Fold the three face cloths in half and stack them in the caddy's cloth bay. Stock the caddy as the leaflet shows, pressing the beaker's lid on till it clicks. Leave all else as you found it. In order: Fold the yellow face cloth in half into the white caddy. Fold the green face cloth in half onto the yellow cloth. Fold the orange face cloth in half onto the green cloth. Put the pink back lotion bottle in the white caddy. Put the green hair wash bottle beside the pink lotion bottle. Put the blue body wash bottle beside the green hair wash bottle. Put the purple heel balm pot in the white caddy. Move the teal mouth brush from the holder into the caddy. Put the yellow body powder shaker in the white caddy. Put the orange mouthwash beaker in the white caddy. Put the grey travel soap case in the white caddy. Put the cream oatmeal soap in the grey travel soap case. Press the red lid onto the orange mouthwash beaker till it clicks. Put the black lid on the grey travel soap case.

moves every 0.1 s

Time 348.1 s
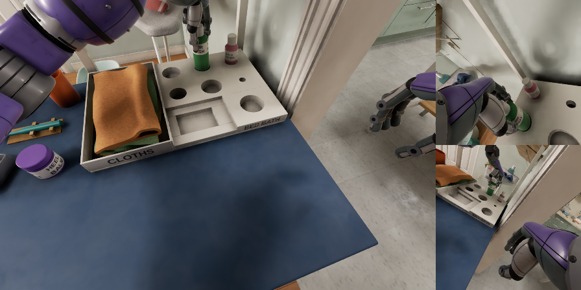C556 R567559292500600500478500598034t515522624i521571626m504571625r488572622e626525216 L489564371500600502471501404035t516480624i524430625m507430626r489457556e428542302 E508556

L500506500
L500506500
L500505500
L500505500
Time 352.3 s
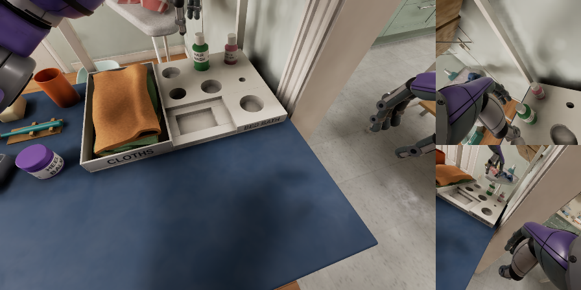C556 R567559292500600500478500598034t515522624i521571626m504571625r488572622e626525216 L482550365500600501478501403060t515490625i524416626m507415625r490460566e425536302 E508556

L453497476500491500500e459501481
L453497475499491500500
L454497476499492500500i500499500
L454497476499492500500
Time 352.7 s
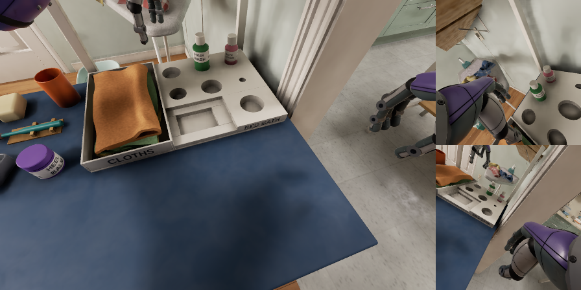C555 R569557293500600500478500598034t515522624i521571626m504571625r488572622e628523218 L465546357500600501490501401070t515496625i524410626m507411625r490460566e411535295 E508556

L453497476499491500500
L453497475499491500500
L455497476499492500500
L454497476499492500500
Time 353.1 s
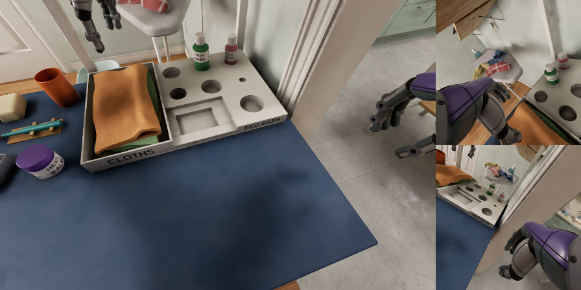C556 R567559292500600500478500598034t515522624i521571626m504571625r488572622e626525216 L444547345500600500502500400070t515496625i524410626m507411625r490460566e394536281 E508556

L452497477499491500500
L452497479500491500500e471485458
L451498483500491500500
L448498485499490500500
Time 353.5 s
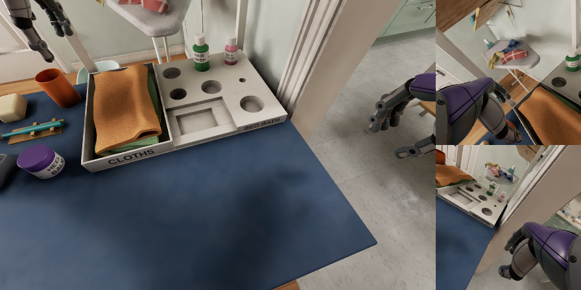C557 R566559291500600500479500598034t515522624i521571626m504571625r488572622e624525216 L422546337501600501515501401070t515496625i524410626m507411625r490460566e380531264 E508556

L447499487499490500500
L446499489500490501500
L445498489500490501500
L444498489500489500500
